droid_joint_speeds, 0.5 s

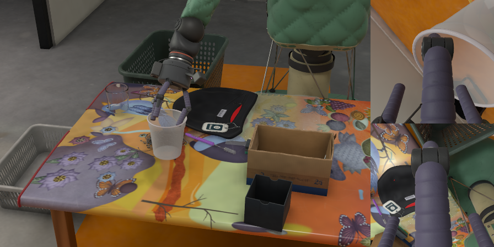R joints -28 40 28 82 -26 43 49, 488 84 364, 0 0 -100, 0 -100 0, 102. L joints 58 40 29 63 -123 23 40, 384 810 246, 16 67 -73, -16 -71 -69, 79. Torso joints 60. Camera 89 1909 911, 18 -84 -51, -98 -20 -2

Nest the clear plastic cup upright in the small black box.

[0.00, 0.00, 0.00, 0.00, 0.00, 0.00, 0.00, 0.00, 0.30, -0.26, 0.25, 0.07, -0.20, 0.01, 0.32, 0.22, 0.000]
